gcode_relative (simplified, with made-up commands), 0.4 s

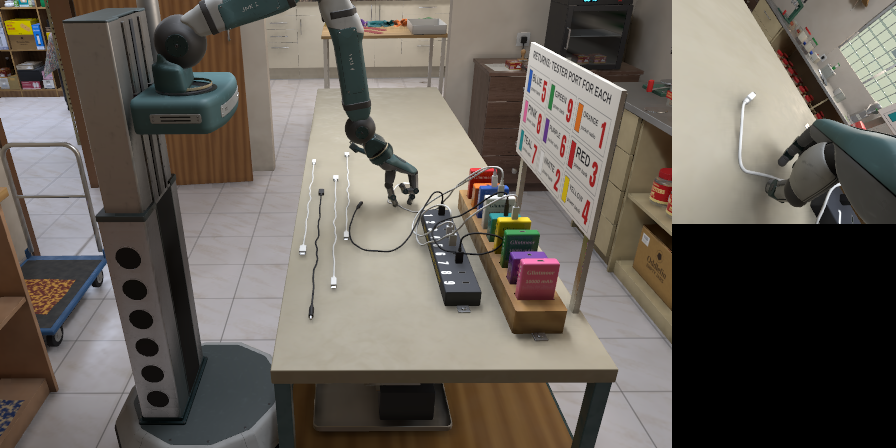R 578 64 19, 5 -14 -99, 95 30 1, 13, tips 15 27 124, 15 67 126, 7 43 74. Base. Camera 438 -1291 639, -3 89 -45, 100 2 -1

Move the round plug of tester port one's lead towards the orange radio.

G91 G1 X-0.7 Y0.6 Z28.9 A0.0 B0.0 C0.0 S12.5
